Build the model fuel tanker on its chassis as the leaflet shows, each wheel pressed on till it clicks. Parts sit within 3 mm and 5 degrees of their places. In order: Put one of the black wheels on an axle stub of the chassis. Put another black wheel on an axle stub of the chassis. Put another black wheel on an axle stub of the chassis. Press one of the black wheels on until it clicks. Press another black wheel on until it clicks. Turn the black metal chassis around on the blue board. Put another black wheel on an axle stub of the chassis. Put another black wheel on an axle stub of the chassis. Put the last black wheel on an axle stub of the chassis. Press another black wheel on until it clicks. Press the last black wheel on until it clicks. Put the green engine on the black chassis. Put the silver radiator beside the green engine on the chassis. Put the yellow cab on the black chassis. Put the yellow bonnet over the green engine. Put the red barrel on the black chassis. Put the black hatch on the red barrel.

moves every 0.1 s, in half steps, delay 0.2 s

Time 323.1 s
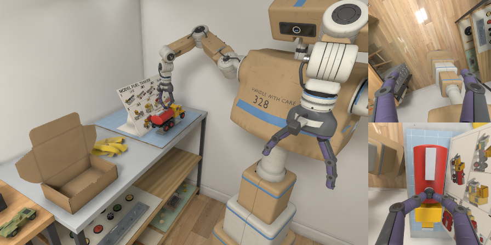C526 R470627553499600501412499547013t500485646i500515647e518529559 L562576352501600500433500574126t500575646i500426647e615503344

hold
Rt500501500
hold
R503492500
R503482500
R504464498
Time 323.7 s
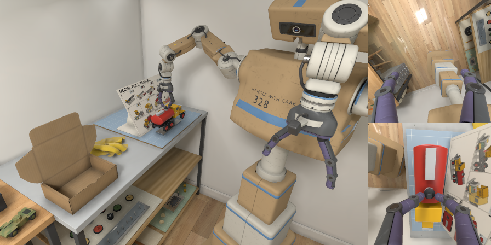C526 R470627553499600501412499547020t500481646i500518647e518529559 L562576352501600500433500574126t500575646i500426647e615503343

R504446498
R504436498
R503436500
R504440501
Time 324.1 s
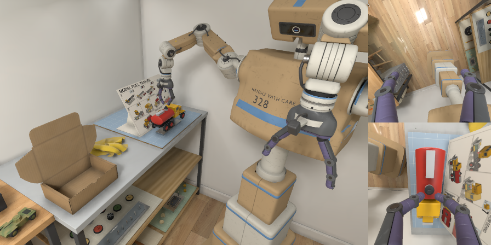C526 R470620553499600501412499547020t500481646i500518647e520526559 L562576352501600500433500574126t500575646i500426647e615503343

R503448500e509466487
R503464500e504468484
R504482498
hold
